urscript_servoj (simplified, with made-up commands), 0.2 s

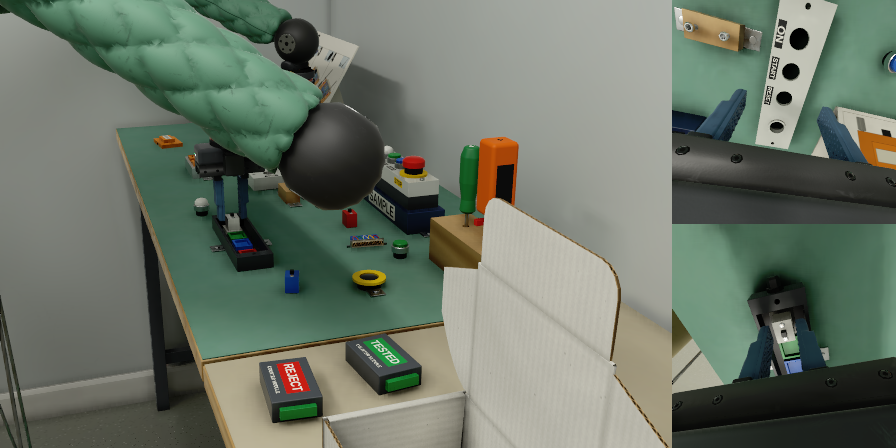R joints 45 46 -75 124 -126 91 5, 542 -141 40, 0 0 -100, 93 -37 0, 27. L joints 86 23 -111 88 86 -67 45, 813 18 85, 0 1 -100, 35 94 1, 80. Torso joints 845. Base. Camera -188 -1269 498, 61 71 -34, 76 -65 0
right: servoj([0.7870, 0.8086, -1.3150, 2.1633, -2.1998, 1.5817, 0.0897])
right: rq_move(193)
left: servoj([1.4979, 0.4036, -1.9337, 1.5278, 1.5018, -1.1780, 0.7923])
left: rq_move(70)
set_torso([0.845])
set_base([0.000, 0.000, 0.0000])

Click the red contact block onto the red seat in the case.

right: servoj([0.8108, 0.8127, -1.2968, 2.1858, -2.1648, 1.6146, 0.0974])
set_base([0.000, 0.000, -0.0004])
